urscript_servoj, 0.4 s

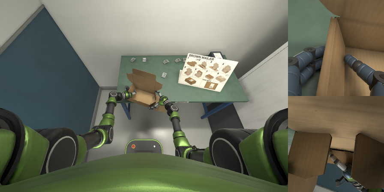R joints 1 -7 77 100 -24 131, 527 -78 35, 39 76 -52, -92 31 -23, 126, tips 0 -89 135, 12 91 135, -12 89 136. L joints 4 9 62 72 -66 17, 630 116 29, 75 -31 -59, -33 -94 7, 28, tips 0 22 145, 12 -23 147, -12 -24 147. Torso joints 746. Base. Head 0 62. Camera 94 -2 913, 47 0 -88, 0 -100 0
servoj([0.0128, -0.1304, 1.3425, 1.7524, -0.4110, 2.2777]) # right
rq_move(0) # right
set_thumb([0.000, -0.089, 0.135]) # right
set_index([0.012, 0.091, 0.135]) # right
set_middle([-0.012, 0.089, 0.136]) # right
servoj([0.0762, 0.1593, 1.0738, 1.2527, -1.1441, 0.2903]) # left
rq_move(197) # left
set_thumb([0.000, 0.022, 0.145]) # left
set_index([0.012, -0.023, 0.147]) # left
set_middle([-0.012, -0.024, 0.147]) # left
set_torso([0.746])
set_base([0.000, 0.000, 0.0000])
set_head([0.0005, 1.0817])

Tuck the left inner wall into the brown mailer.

servoj([0.0122, -0.1291, 1.3426, 1.7547, -0.4141, 2.2694]) # right
set_thumb([0.000, -0.088, 0.137]) # right
set_index([0.012, 0.088, 0.137]) # right
servoj([0.0947, 0.1681, 1.0310, 1.2907, -1.1755, 0.2214]) # left
rq_move(200) # left
set_thumb([0.000, 0.024, 0.145]) # left
set_index([0.012, -0.022, 0.147]) # left
set_middle([-0.012, -0.020, 0.146]) # left
set_torso([0.745])
set_base([0.000, 0.000, -0.0003])
